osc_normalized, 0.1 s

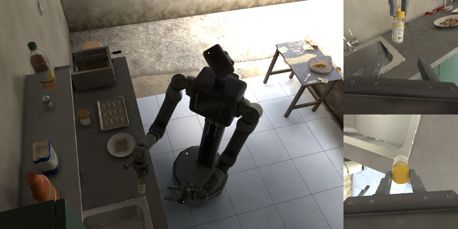R 653 -173 183, 31 19 -93, -39 -87 -31, 38. L 615 -9 114, 35 -92 -20, -89 -26 -37, 75. Camera 1189 290 1779, -53 -28 -80, -50 87 3

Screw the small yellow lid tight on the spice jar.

[-0.044, 0.088, -0.057, 0.031, -0.008, 0.008, 0.99, 0.016, -0.051, -0.018, -0.008, -0.012, -0.009, -0.37]
